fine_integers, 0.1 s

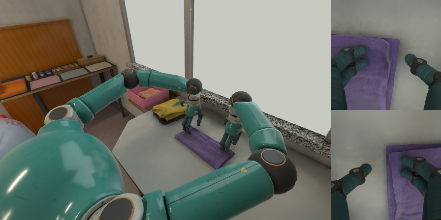R 627 -158 30, -1 1 -100, -100 1 1, 46, tips 0 -32 145, 12 31 147, -12 31 147. L 607 44 30, 0 -1 -100, 100 0 0, 60, tips 0 39 145, 12 -38 146, -12 -38 146. Base. Camera 105 -401 598, 50 66 -56, 77 -64 -8
62733,-15807,3014,22065,-22353,-231,4590,0,-3198,14544,1152,3102,14705,-1152,3103,14680,60712,4393,2973,22180,22175,-36,6037,0,3941,14536,1152,-3804,14650,-1151,-3807,14647,0,0,0

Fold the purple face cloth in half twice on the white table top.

62734,-15821,3008,22062,-22356,-233,4594,0,-3171,14541,1151,3114,14699,-1152,3115,14673,61253,4442,3081,22168,22183,-33,5413,0,3597,14534,1152,-3534,14648,-1152,-3538,14645,0,7,0
